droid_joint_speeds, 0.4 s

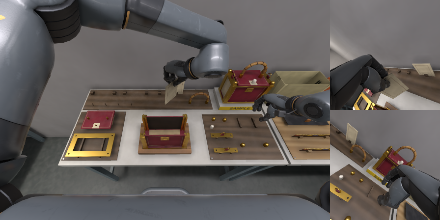R joints 66 120 -95 119 -95 22 -160, 436 -400 928, 0 0 -100, 100 1 0, 32, tips 17 22 123, 26 71 125, 6 71 124, -13 40 66. L joints 116 21 -103 82 -99 94 -53, 534 -36 1017, 14 14 -98, -67 -72 -20, 0, tips 16 -37 123, 24 -52 125, 6 -53 124, -14 -42 56. Torso joints 660. Base. Head 0 55. Camera 122 0 1404, 57 0 -82, 0 -100 0

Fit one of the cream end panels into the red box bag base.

[0.00, 0.00, 0.00, 0.01, 0.00, 0.00, 0.00, 0.66, 0.000, 0.000, 0.000, 0.000, 0.000, 0.000, 0.000, 0.000, 0.000, 0.000, 0.000, 0.000, 0.39, -0.35, -0.11, -0.31, 1.12, 0.45, 0.81, 1.00, 0.000, 0.000, 0.000, 0.000, 0.000, 0.000, 0.000, 0.000, 0.000, 0.000, 0.000, 0.000, -0.001, 0.000, 0.000, 0.000, 0.00, 0.00]
